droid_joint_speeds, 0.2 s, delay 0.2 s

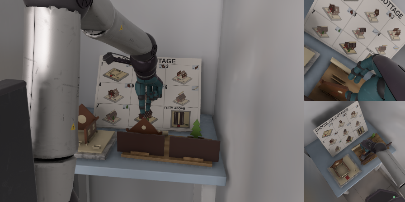R joints 13 11 3 97 10 36 -17, 566 -54 143, 0 0 -100, 100 2 0, 22, tips 15 28 124, 24 65 126, 6 66 126, -10 40 66, -21 39 60. Torso joints 559. Base. Camera -307 -244 430, 94 18 -28, 19 -98 2

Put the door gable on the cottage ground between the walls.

[0.00, 0.00, 0.00, 0.00, 0.00, 0.00, 0.00, 0.77, 0.000, 0.000, 0.000, 0.000, 0.000, 0.000, 0.000, 0.000, 0.000, 0.000, 0.000, 0.000, 0.000, 0.000, 0.000, 0.000, 0.000, 0.000, 0.00]
